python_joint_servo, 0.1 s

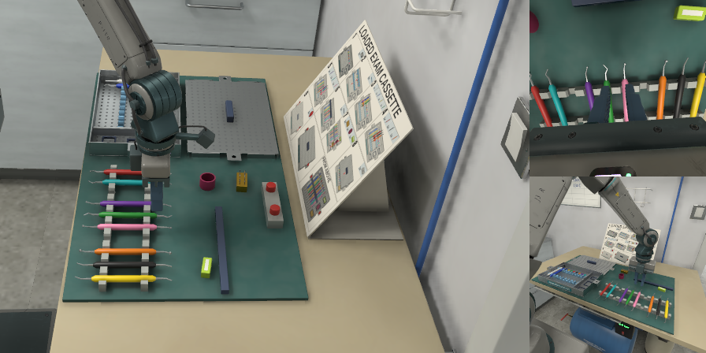R joints -6 35 -38 109 31 45 -48, 507 -189 80, 2 1 -100, -2 -100 -1, 20. Torso joints 579. Base. Camera 492 -1229 949, 16 78 -61, 99 -12 10
arm.servo_j([-0.104, 0.615, -0.663, 1.901, 0.547, 0.791, -0.845])
arm.gripper.move(0.020)
torso.move(0.579)
base.move(0.000, 0.000, 0.000)

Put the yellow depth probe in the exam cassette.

arm.servo_j([0.011, 0.676, -0.679, 1.804, 0.567, 0.851, -0.947])
